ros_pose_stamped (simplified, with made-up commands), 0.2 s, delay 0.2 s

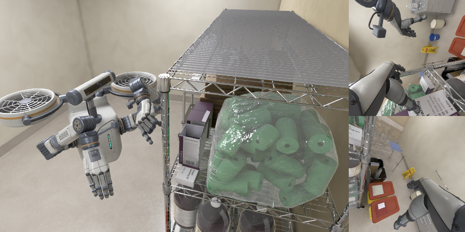R 546 -61 1641, 0 0 -100, 100 0 0, 96, tips 15 -12 123, 21 106 124, 4 106 125, -13 107 122, -28 104 102. L 508 171 1752, 62 46 -64, -60 80 -1, 72, tips 15 12 123, 15 -105 124, 6 -44 74, -10 -40 68, -21 -39 60. Camera 1161 -112 2265, -75 41 -52, 48 88 0
right_pose: {position: {x: 0.5457, y: -0.0609, z: 1.6409}, orientation: {x: -0.707, y: -0.707, z: 0.000, w: 0.000}}
right_gripper: {position: 0.0960}
right_thumb: {thumb_x: 0.0149, thumb_y: -0.0120, thumb_z: 0.1231}
right_index: {index_x: 0.0211, index_y: 0.1056, index_z: 0.1242}
right_middle: {middle_x: 0.0039, middle_y: 0.1063, middle_z: 0.1253}
right_ring: {ring_x: -0.0126, ring_y: 0.1067, ring_z: 0.1216}
right_little: {little_x: -0.0282, little_y: 0.1043, little_z: 0.1022}
left_pose: {position: {x: 0.5079, y: 0.1708, z: 1.7523}, orientation: {x: -0.289, y: 0.858, z: 0.133, w: 0.404}}
left_gripper: {position: 0.0720}
left_thumb: {thumb_x: 0.0151, thumb_y: 0.0123, thumb_z: 0.1230}
left_index: {index_x: 0.0151, index_y: -0.1054, index_z: 0.1237}
left_middle: {middle_x: 0.0061, middle_y: -0.0439, middle_z: 0.0740}
left_ring: {ring_x: -0.0099, ring_y: -0.0396, ring_z: 0.0676}
left_little: {little_x: -0.0214, little_y: -0.0389, little_z: 0.0599}

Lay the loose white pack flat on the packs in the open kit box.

right_pose: {position: {x: 0.5457, y: -0.0609, z: 1.6410}, orientation: {x: -0.707, y: -0.707, z: 0.000, w: 0.000}}
left_pose: {position: {x: 0.5424, y: 0.1952, z: 1.7604}, orientation: {x: -0.310, y: 0.843, z: 0.151, w: 0.413}}
left_gripper: {position: 0.0603}
left_thumb: {thumb_x: 0.0152, thumb_y: 0.0029, thumb_z: 0.1254}
left_index: {index_x: 0.0152, index_y: -0.0962, index_z: 0.1262}
left_middle: {middle_x: 0.0061, middle_y: -0.0439, middle_z: 0.0739}
left_ring: {ring_x: -0.0099, ring_y: -0.0398, ring_z: 0.0657}
left_little: {little_x: -0.0213, little_y: -0.0388, little_z: 0.0596}
